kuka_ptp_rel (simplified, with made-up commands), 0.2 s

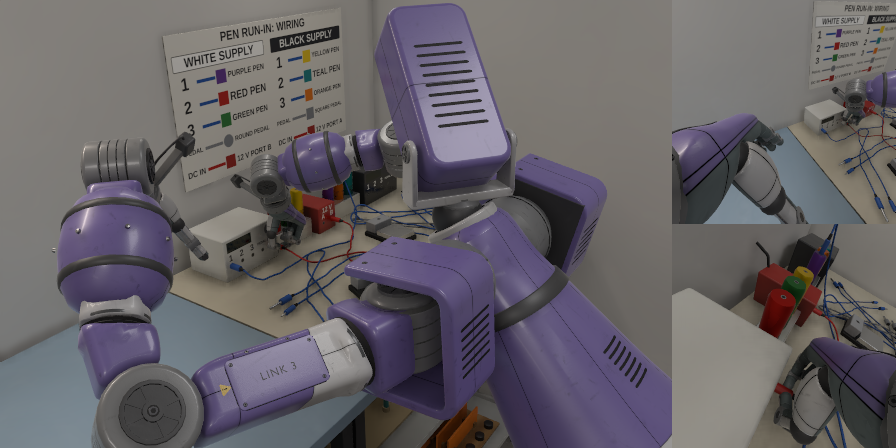R joints 138 21 -116 62 87 -86 132, 674 -195 826, 13 21 -97, 3 -98 -21, 0, tips 17 39 105, 18 59 107, 6 45 64, -10 43 57. L joints 121 77 -45 114 108 -81 44, 451 232 1077, -8 -49 -87, -99 17 0, 96, tips 15 12 123, 21 -106 124, 4 -106 125, -13 -107 122. Torso joints 275. Base. Camera -259 741 1456, 58 -71 -40, -79 -62 -5

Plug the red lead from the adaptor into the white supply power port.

R: PTP_REL {A1 -0.54, A2 -1.02, A3 0.24, A4 -2.57, A5 0.08, A6 0.00, A7 -1.45}
L: PTP_REL {A1 -0.03, A2 -0.06, A3 -0.04, A4 -0.09, A5 -0.05, A6 0.00, A7 -0.05}
